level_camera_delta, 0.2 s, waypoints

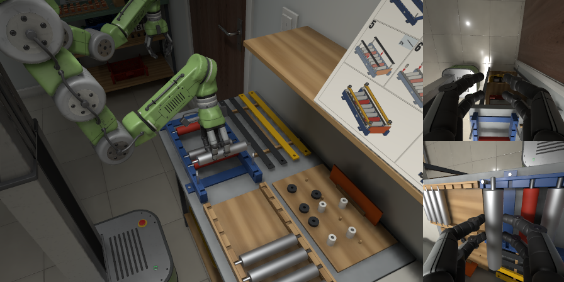R -11 671 669, 15 92 -36, -35 39 85, 25, tips 19 -19 146, 18 22 146, -18 21 146, -18 -20 146. L -253 629 1255, 0 100 0, 92 0 39, 33, tips 18 25 147, 18 -25 147, -18 -25 147, -18 25 147. Base. Camera 799, -3 68 73, 100 5 0

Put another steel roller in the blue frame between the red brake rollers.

R481510546500500501485t500525489i500465483m500465482r500534483 L500500500500500501501i500500500m500500500r500500500 B500500500
